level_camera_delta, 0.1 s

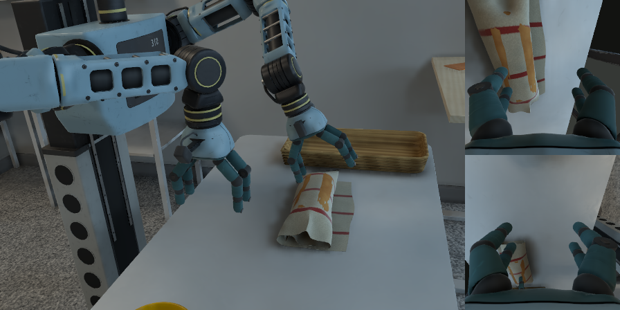R -65 355 648, 0 100 0, -93 0 37, 91, tips 19 -53 131, 19 54 131, -19 54 131, -19 -54 131. L 167 409 845, 37 92 -15, 86 -40 -33, 104, tips 18 60 131, 19 -60 131, -19 -60 131, -19 59 131. Base. Camera 530, -3 40 92, 100 9 0

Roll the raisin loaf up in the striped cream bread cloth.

R500500500500500500501t500500500i500501500m500500500r500500500 L476502509503500505499t500500500i500500500m500500500r500500500 B500500500
